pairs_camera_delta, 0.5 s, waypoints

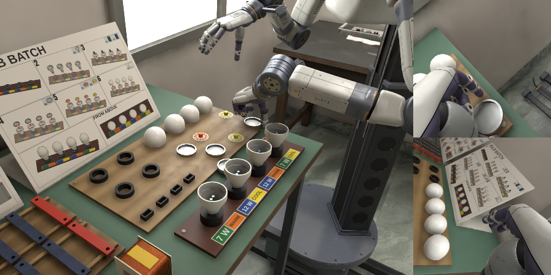R 47 -255 1066, -31 87 39, -83 -5 -55, 96, tips 15 -12 123, 21 106 124, 4 106 125, -13 107 122, -28 104 102. L 135 -55 1019, 11 76 64, 63 45 -63, 42, tips 15 -8 125, 15 -86 126, 6 -44 74, -10 -40 66, -21 -39 60. Base. Camera 1358, 1 -84 -55

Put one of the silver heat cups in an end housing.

R: thumb thumb_x=+0 thumb_y=+0 thumb_z=+0 | L: position x=+0 y=+4 z=+2 rotation rx=+0.0 ry=+0.0 rz=+0.1 grip=-1 thumb thumb_x=+0 thumb_y=+0 thumb_z=+0 index index_x=+0 index_y=+0 index_z=+0 middle middle_x=+0 middle_y=+0 middle_z=+0 ring ring_x=+0 ring_y=+0 ring_z=+0 little little_x=+1 little_y=+0 little_z=-1 | base forward=+0 left=+0 turn_left=+0.0
